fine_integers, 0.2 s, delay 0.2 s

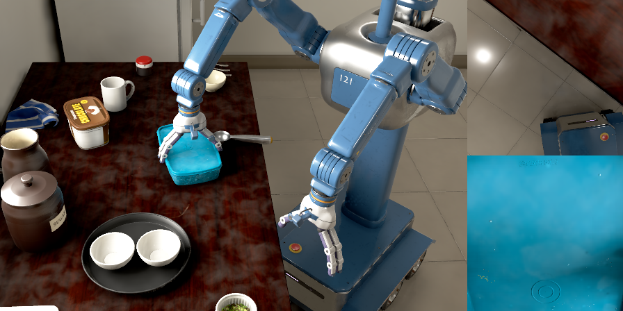R 567 -293 47, -1 0 -100, 85 -52 0, 126, tips 0 -88 138, 12 85 140, -12 86 139. L 653 186 63, 14 -4 -99, -19 -98 1, 126, tips 0 91 135, 12 -90 136, -12 -90 136. Camera 1458 616 1020, -61 -51 -61, -66 75 3
56697,-29272,4687,-27404,-15322,100,12610,0,-8760,13759,1151,8500,13964,-1152,8621,13926,65298,18560,6274,30969,-3027,2287,12610,0,9128,13461,1152,-9036,13588,-1152,-9036,13588

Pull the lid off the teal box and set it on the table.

55888,-26495,4607,-24956,-19033,46,12610,0,-6208,14801,1151,6657,14723,-1151,6646,14774,63928,11914,6423,28639,-7775,5902,12610,0,8895,13708,1151,-8784,13865,-1152,-8784,13865
